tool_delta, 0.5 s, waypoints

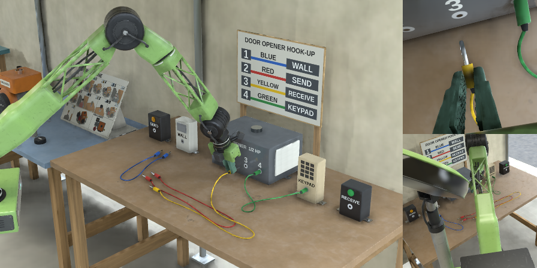R 94 1036 2163, 26 93 27, 72 1 -70, 12. Base. Camera 1880, -1 38 93, 100 2 0

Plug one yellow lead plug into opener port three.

R519504510498501502488 B500500500
